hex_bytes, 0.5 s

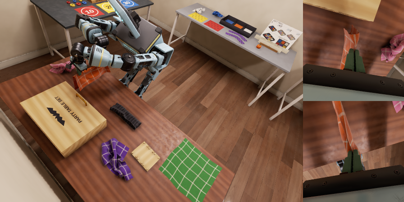R -240 843 1006, -13 98 12, -75 -18 64, 2. L -355 843 868, -13 99 11, -75 -17 63, 2. Base. Camera 1005, 15 76 63, 98 -19 0

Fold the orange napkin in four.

7FE8227EF7E17F87F8FFF80181B7EB7F780B809FFF800800800
